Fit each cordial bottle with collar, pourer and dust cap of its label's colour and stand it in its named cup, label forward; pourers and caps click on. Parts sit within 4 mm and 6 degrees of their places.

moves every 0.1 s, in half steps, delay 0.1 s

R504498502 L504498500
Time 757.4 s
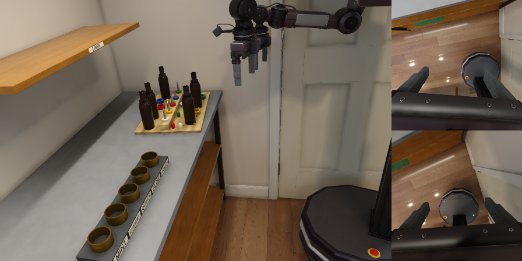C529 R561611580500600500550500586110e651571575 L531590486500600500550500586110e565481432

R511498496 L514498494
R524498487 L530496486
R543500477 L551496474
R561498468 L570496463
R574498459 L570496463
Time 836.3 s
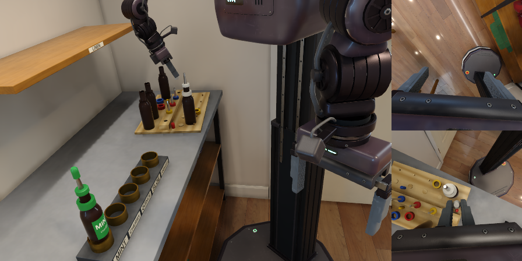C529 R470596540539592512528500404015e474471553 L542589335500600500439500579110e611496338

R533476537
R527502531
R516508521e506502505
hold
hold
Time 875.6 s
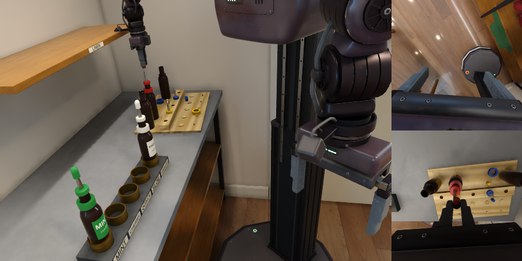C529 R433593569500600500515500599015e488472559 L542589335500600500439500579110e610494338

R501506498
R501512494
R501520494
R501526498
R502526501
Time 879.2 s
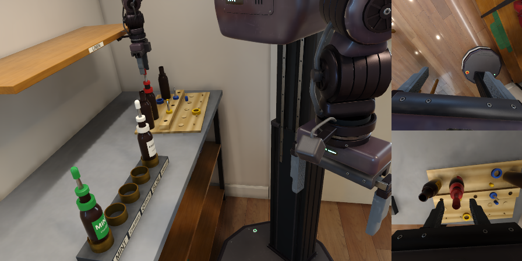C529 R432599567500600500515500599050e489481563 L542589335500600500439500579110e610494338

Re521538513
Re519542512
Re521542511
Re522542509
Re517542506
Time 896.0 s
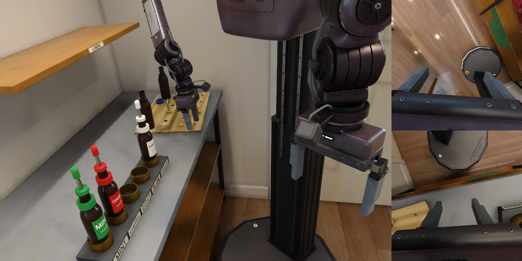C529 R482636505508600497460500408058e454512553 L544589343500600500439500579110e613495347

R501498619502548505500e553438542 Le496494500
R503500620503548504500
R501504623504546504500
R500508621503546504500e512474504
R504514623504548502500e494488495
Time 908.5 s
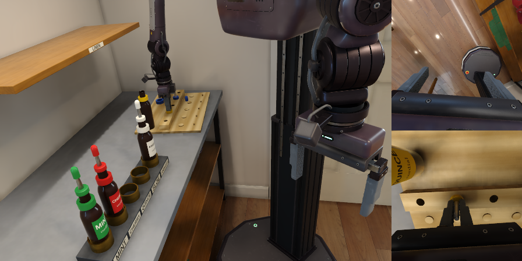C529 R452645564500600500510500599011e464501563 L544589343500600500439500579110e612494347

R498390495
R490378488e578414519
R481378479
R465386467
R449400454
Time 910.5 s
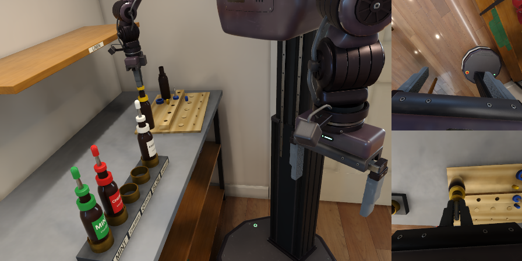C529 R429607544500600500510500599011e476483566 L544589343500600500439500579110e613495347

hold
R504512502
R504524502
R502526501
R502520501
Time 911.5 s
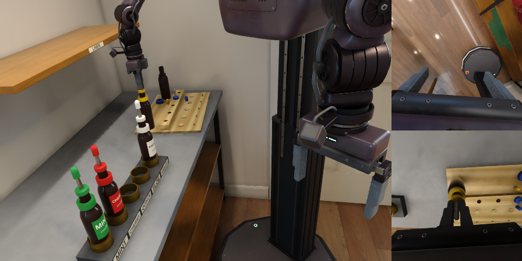C529 R429610545499600501511499599011e474484566 L545589342500600500439500579110e612494346

R504504502
R504494502
R504484500
R504484500
hold
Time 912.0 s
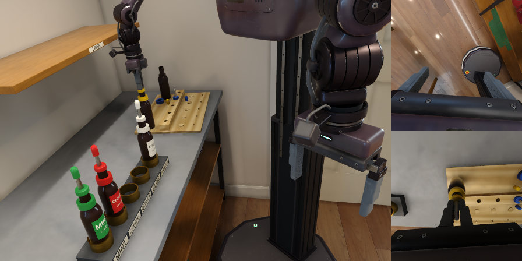C529 R429609545500600500510500599011e475483566 L543589343500600500439500579110e613495347

hold
hold
hold
R501506498
R500512496499502502520
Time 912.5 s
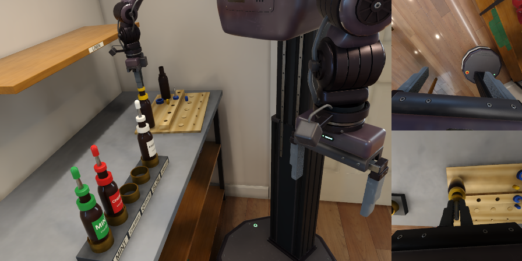C529 R430608545500600500510500599011e475483566 L544589343500600500439500579110e613495347

R502508496
R503500499501500503500
hold
hold
hold
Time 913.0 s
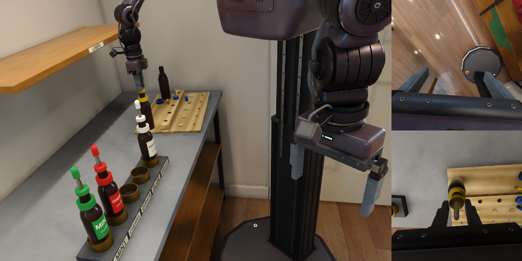C529 R429610544499600500511500599031e474484566 L544589343500600500439500579110e613495347

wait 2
R502478501
R502456501
R504440502
R507436499498496499494
R521448499499480497500e532474503
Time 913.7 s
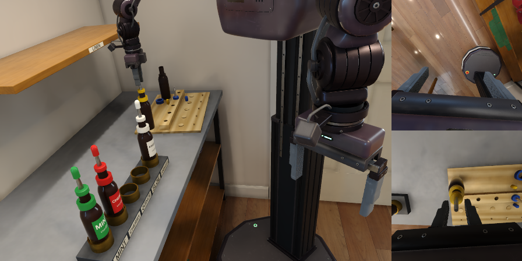C529 R429602544498600500511500599031e479479566 L544589343500600500439500579110e613495347

R535468502500460496500e525476499
R550482512501440494500e522470496
R560490523502424492500e519462489
R558496540504418491500e515464487
R546500555504416493500
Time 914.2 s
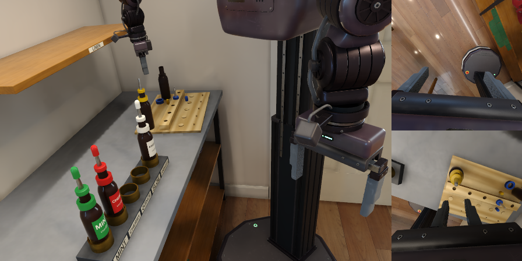C529 R439594546503600501467500594031e486470565 L544589343500600500439500579110e613495347

R532502565505414494500
R521504571507414495500
R509508572507414495500
R504512573509414496500
R499516573510414498500
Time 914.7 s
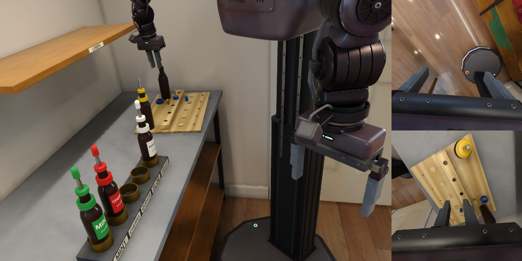C529 R447595564505599510409500541025e486463561 L544589343500600500439500579110e613495347

R499520573509414500500
R497526572508414502500
R497532572507414504500
R497540572509416504500
R496552570508416506500
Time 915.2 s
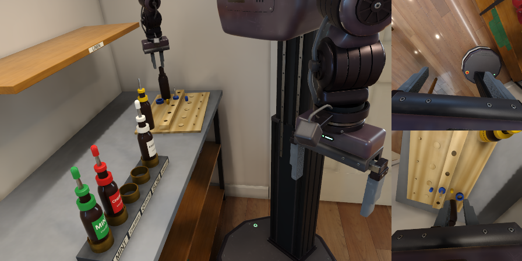C529 R446601584493598518407500462025e480464559 L544589343500600500439500579110e613495347

R499570564505416507500
R504586560505420507500
R505600552505432507500
R507608539504448506500
R504610524502464505500
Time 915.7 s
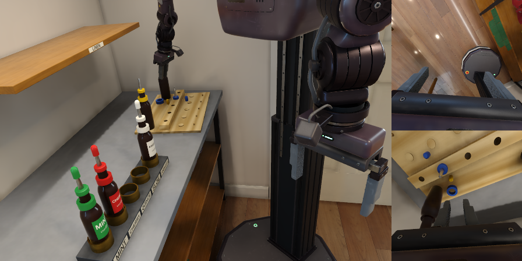C529 R446622601476596512458500409025e468486563 L544589343500600500439500579110e613495347

R504606511501478503500
R505584503499490502500
R505556498e504570491
R504526500
L504500500
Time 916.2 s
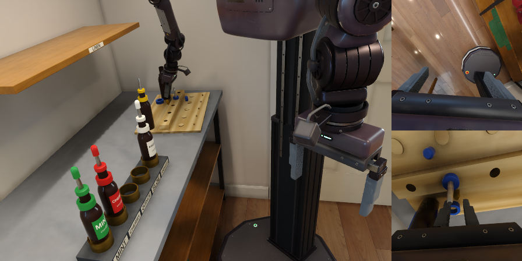C529 R446647605472596506477499403025e462518559 L544589343500600500439500579110e613495347

R501500498502500501500
hold
hold
R500512500500506500500
R500524500500510500500
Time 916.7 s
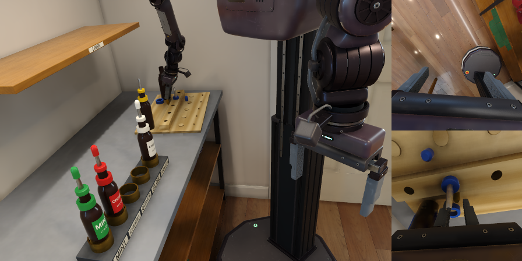C529 R447648605472596507476500403025e463518559 L544589343500600500439500579110e612494346

R502526501500508500500
R502522501
R503512499
hold
R502498501
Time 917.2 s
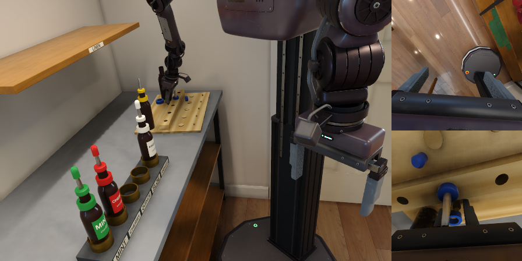C529 R446654605472596508471500404025e464524558 L544589343500600500439500579110e612494346

R502498501500500500476
hold
hold
hold
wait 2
R502476501
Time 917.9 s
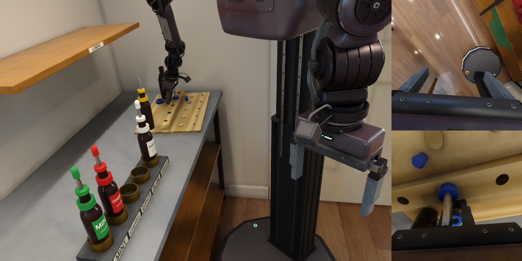C529 R446654605472596509471500404015e464524558 L544589343500600500439500579110e612494346

R501448498
R500416496499502502500
R500394491500504500500
R497382483500508500500
R495380470498510499500
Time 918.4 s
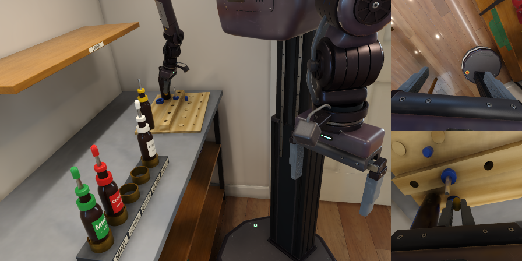C529 R446637604472596510469501405015e462505561 L544589343500600500439500579110e612494346

R492382458498516499500
R488388447498522499500
R482398433498526499500
R478408419500532500500
R477426408500538500500
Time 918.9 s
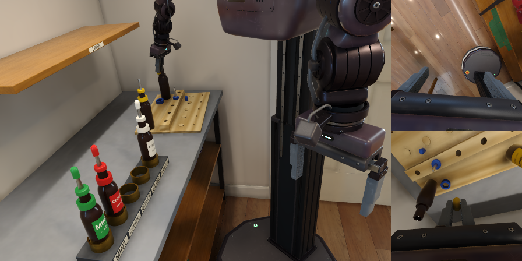C529 R443606591474596514453500412015e471469558 L544589343500600500439500579110e612494346

R474442400500542500500
R472458394500546500500
R472472390500548500500
R471484392498546499500
R473494397498544499500
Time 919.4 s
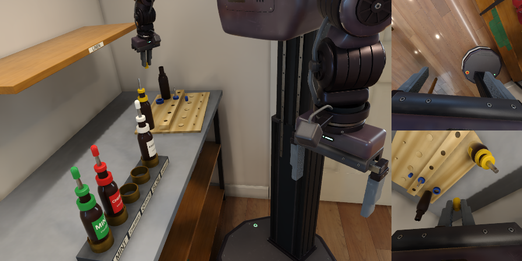C529 R435591563481596523422500437015e477455551 L544589343500600500439500579110e612494347

R479502420500534500500
R488508449502522501500
R496508478500512500500
R500502496
hold
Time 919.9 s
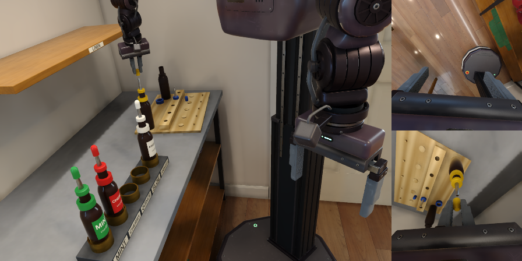C529 R429592544489596527408500460015e470463553 L544589343500600500439500579110e613495347

hold
hold
hold
R500502500
hold
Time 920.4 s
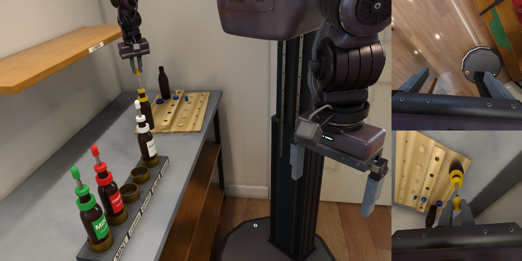C529 R429592544489596527408500460015e470463553 L544589343500600500439500579110e613495347

hold
hold
R505504498
R504512496
R504520497
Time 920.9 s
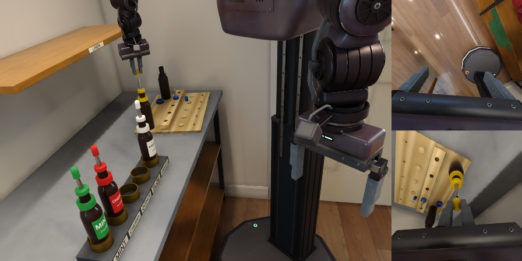C529 R430593544489596527408500460015e469464553 L544589343500600500439500579110e613495347

R502526501
R502526501
R502524501
R504520502
R504518500
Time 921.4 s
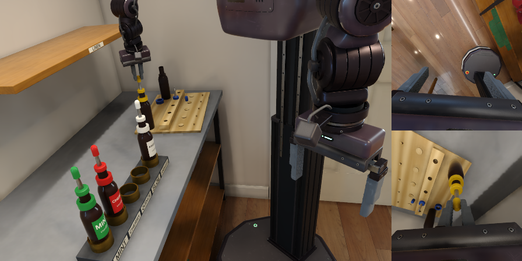C529 R429599544488595527408500460015e466469554 L544589343500600500439500579110e613495347

R504522502
hold
R501514503
R504504502
R504494502
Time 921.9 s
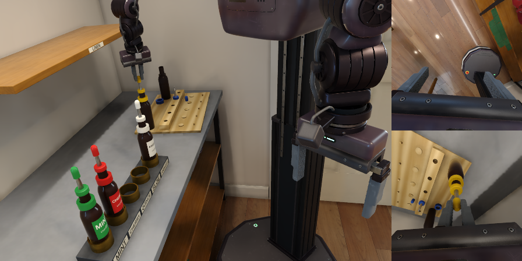C529 R429599543488595528408500460015e465470554 L544589343500600500439500579110e612494346

R504486502
R504486502
hold
hold
hold
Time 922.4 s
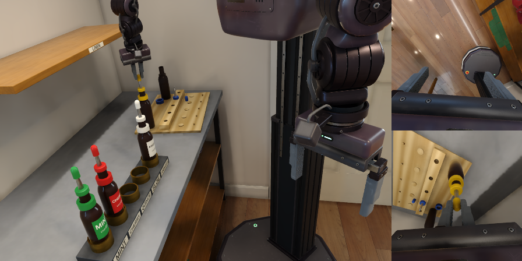C529 R430598544489596527408500460015e467468554 L544589343500600500439500579110e613495347

hold
R497504501
R497510501500500500535
R499508502
hold
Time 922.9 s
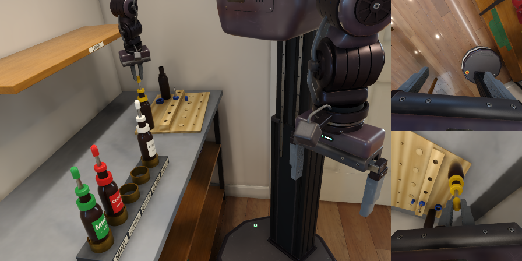C529 R429599544489596527408500460015e466469554 L544589343500600500439500579110e613495347

hold
hold
hold
hold
hold
R504500500497514501500
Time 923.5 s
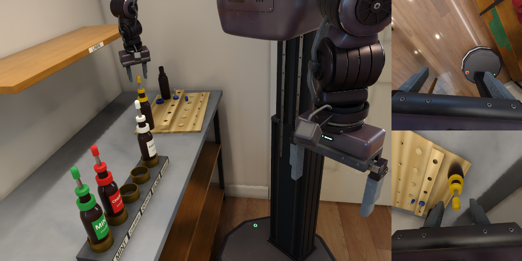C529 R429599544489596527408500460050e466470554 L544589343500600500439500579110e613495347

R504502500494530499500
R504502500490540497500
R504504500490548497500
R506504501489552499500
R505504498488552501500
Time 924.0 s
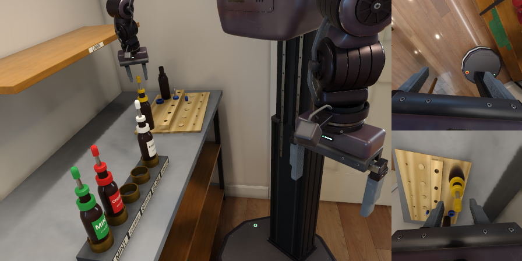C529 R430600543499598522400500494050e466472556 L544589343500600500439500579110e613495347

R505504498488552501500
R505504498487552503500
R503504499489552504500
R503502499491552504500
R504504497490552506500
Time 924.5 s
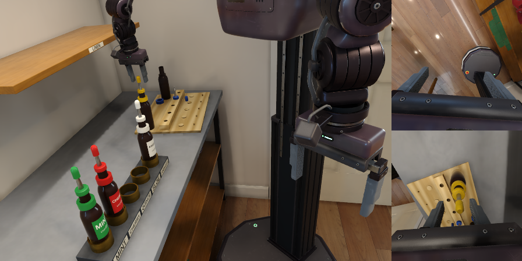C529 R430602543505599510409500542050e468474558 L544589343500600500439500579110e613495347

R501504498490552506500
R500504500490552506500
R500504500491552509500
R500504500493552510500
R501506498495552511500
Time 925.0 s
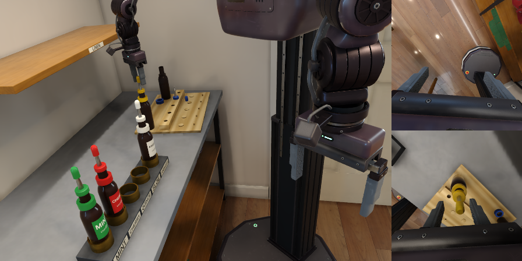C529 R430603542500600500441500581050e471473560 L544589343500600500439500579110e613495347

R500506500495552511500
R501506503495552511500
R501506503496552512500
R499506502499550511500
R499506502499552511500
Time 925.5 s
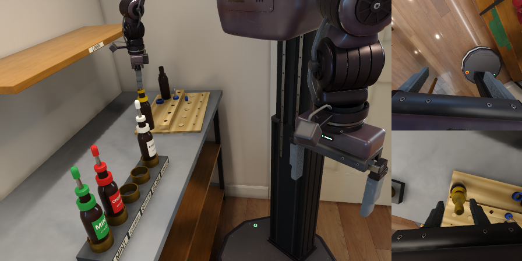C529 R430605543489599499487500599050e475474562 L544589343500600500439500579110e613495347

R499508502501552512500
R500510504501552512500
R500512504501550512500
R502516505504546511500
R503520504504538509500
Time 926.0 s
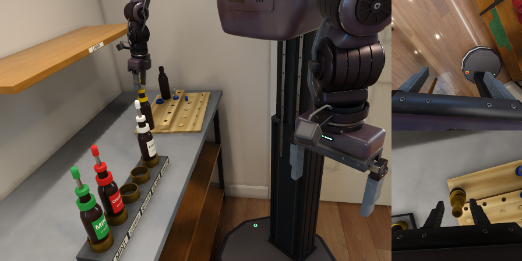C529 R429608543480598507535500594050e476476564 L544589343500600500439500579110e612495347

R503524504502522505500
R502524501500508500460
R502514501500502500460
R502504501500500500460
R502500501500500500460
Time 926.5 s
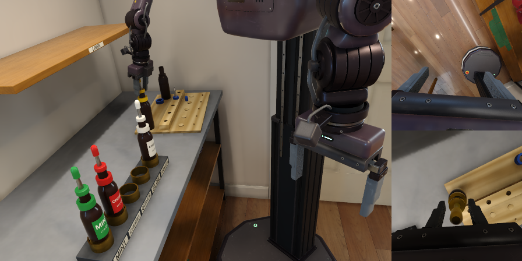C529 R429614544479597512548500587038e472482564 L544589343500600500439500579110e613495347

R503498499500500500469
hold
R502498501
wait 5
R504496502
hold
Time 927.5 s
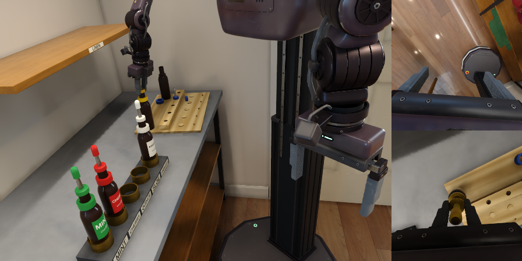C529 R429614544479597512548500588029e472482564 L544589343500600500439500579110e613495347

hold
R503498499
R503494499
R503480499500498500500
R506462496500494500500
R516448481499478502500
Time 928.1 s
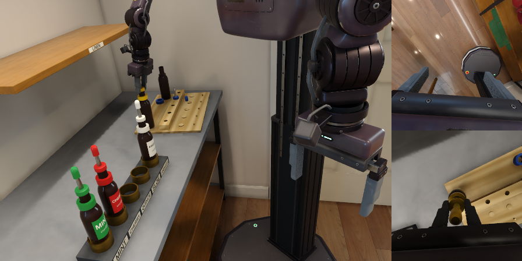C529 R429611544479597511547500588029e473480564 L544589343500600500439500579110e613495347

R529440465499460502500
R539448448500442500500
R544460435500430500500
R543470428500424500500
R539476428500424500500
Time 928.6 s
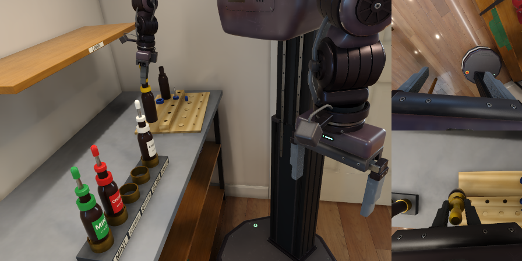C529 R438598531476597500500500600029e482468563 L544589343500600500439500579110e613495347

R537482427500424500500
R538486425500424500500
R538488425500424500500
R535490426500424500500
R533492425500422500500
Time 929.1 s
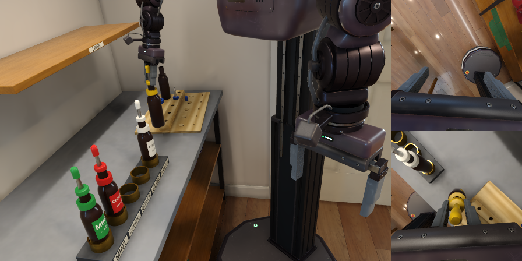C529 R447594510482597484433500574029e481465561 L544589343500600500439500579110e612495347

R532494422498422499500
R530494423498424499500e462548505
R529494425500424500500
R526496426499424502500
R524498425499424502500
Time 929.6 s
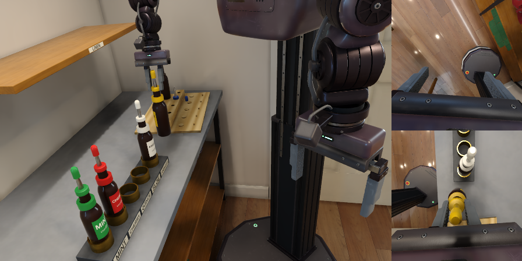C529 R455593488498597476400500510029e472476561 L544589343500600500439500579110e612494347

R520498425500424500500
R518496424500424500500
R513498424500426500500
R510498427500426500500e444648425
R507498437500434500500e448598416
